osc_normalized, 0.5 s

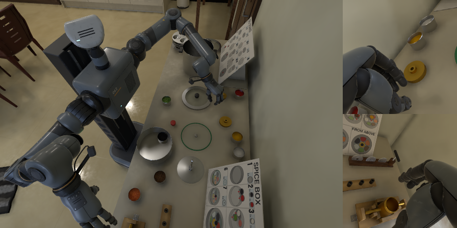R 354 -486 308, 0 0 -100, 83 -55 0, 96, tips 17 -13 122, 29 106 123, 6 107 125, -18 107 121. L 559 194 102, 11 -6 -99, -95 29 -12, 17, tips 17 -30 124, 25 -64 125, 6 -64 124, -13 -40 66. Base. Camera 596 -439 898, -24 49 -84, 92 38 -5

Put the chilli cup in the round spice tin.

[0.000, 0.000, 0.000, 0.000, 0.000, 0.000, -1.00, 0.000, 0.000, 0.000, 0.000, 0.000, 0.000, 0.000, 0.000, 0.000, 0.000, 0.000, 0.000, 0.393, 0.636, -0.004, 0.015, 0.036, 0.400, 0.63, 0.000, 0.000, 0.000, 0.000, 0.000, 0.000, 0.000, 0.000, 0.000, 0.000, 0.000, 0.000, 0.000, 0.000, 0.000]
